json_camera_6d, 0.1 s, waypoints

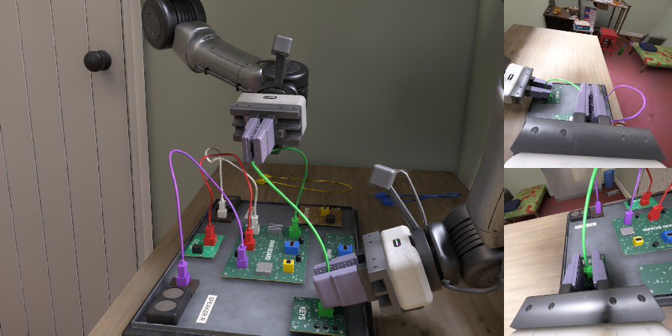R 86 132 550, -92 30 24, 16 -27 95, 16. L 3 -28 617, -28 54 -79, -96 -9 27, 4. Base. Camera 344, 1 -96 -27
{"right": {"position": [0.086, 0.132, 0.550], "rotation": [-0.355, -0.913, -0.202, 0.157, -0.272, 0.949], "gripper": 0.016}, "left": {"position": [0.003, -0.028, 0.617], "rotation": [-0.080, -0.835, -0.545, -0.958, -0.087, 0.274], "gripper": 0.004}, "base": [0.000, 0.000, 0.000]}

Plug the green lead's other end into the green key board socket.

{"right": {"position": [0.086, 0.132, 0.550], "rotation": [-0.357, -0.912, -0.203, 0.157, -0.273, 0.949], "gripper": 0.033}, "left": {"position": [0.004, -0.028, 0.617], "rotation": [-0.082, -0.830, -0.551, -0.955, -0.092, 0.281], "gripper": 0.021}, "base": [0.000, 0.000, -0.001]}
